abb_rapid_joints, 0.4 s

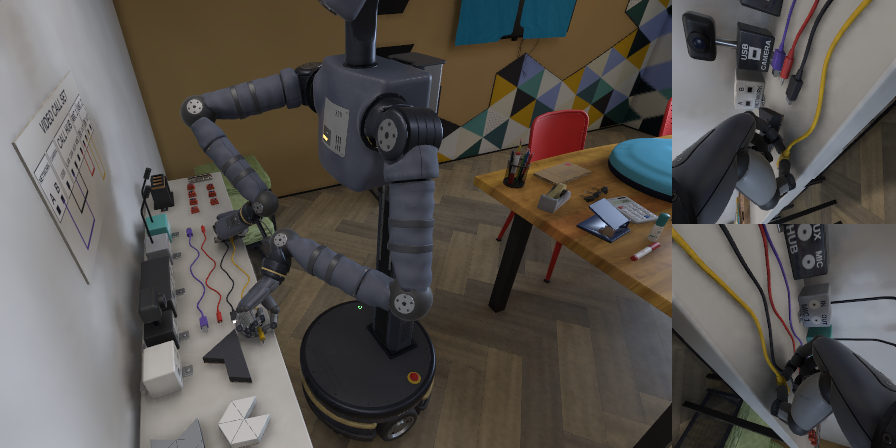R joints 84 14 -138 117 41 -100 113, 394 -195 9, -5 -62 -79, 100 -8 0, 1, tips 18 33 107, 19 55 109, 6 44 69, -10 40 62, -21 40 55. L joints 11 28 -52 116 -25 -98 32, 426 209 4, 5 61 -79, -100 8 0, 0, tips 18 -36 106, 19 -59 108, 6 -43 67, -9 -40 59, -21 -40 53. Torso joints 725. Base. Camera 523 799 710, -37 -74 -57, -89 46 -2
T_ROB_R: MoveAbsJ [84.0,14.2,-138.3,116.5,41.5,-99.9,112.8], vmax, fine, tool0;
T_ROB_R: g_MoveTo 1.5;
T_ROB_R: Set_thumb [18.2,33.0,107.1];
T_ROB_R: Set_index [18.5,55.2,108.6];
T_ROB_R: Set_middle [6.5,43.8,69.4];
T_ROB_R: Set_ring [-9.8,40.1,61.6];
T_ROB_R: Set_little [-20.6,39.6,55.4];
T_ROB_L: MoveAbsJ [11.2,27.9,-52.2,116.2,-25.4,-97.7,31.9], vmax, fine, tool0;
T_ROB_L: g_MoveTo 0.1;
T_ROB_L: Set_thumb [17.6,-36.0,105.8];
T_ROB_L: Set_index [19.1,-58.6,107.5];
T_ROB_L: Set_middle [6.4,-43.5,67.0];
T_ROB_L: Set_ring [-9.4,-39.7,58.9];
T_ROB_L: Set_little [-21.0,-39.8,53.2];
Set_torso [725.2];
Set_base [0.0,0.0,0.0];

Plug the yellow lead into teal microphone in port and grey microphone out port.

T_ROB_R: MoveAbsJ [89.4,24.0,-143.2,126.5,22.3,-94.1,99.4], vmax, fine, tool0;
T_ROB_R: g_MoveTo 0.0;
T_ROB_R: Set_thumb [18.3,39.0,103.6];
T_ROB_R: Set_index [20.5,46.7,104.1];
T_ROB_R: Set_middle [6.5,43.8,64.6];
T_ROB_R: Set_ring [-9.8,40.6,58.2];
T_ROB_R: Set_little [-20.9,40.0,52.9];
T_ROB_L: MoveAbsJ [16.2,25.2,-58.1,119.4,-22.3,-93.5,21.6], vmax, fine, tool0;
T_ROB_L: g_MoveTo 0.0;
T_ROB_L: Set_thumb [17.6,-40.4,103.3];
T_ROB_L: Set_index [19.0,-53.1,105.0];
T_ROB_L: Set_middle [6.4,-43.5,64.0];
T_ROB_L: Set_ring [-9.8,-41.2,56.4];
T_ROB_L: Set_little [-21.0,-40.7,51.6];
Set_torso [724.1];
Set_base [0.1,0.0,0.0];
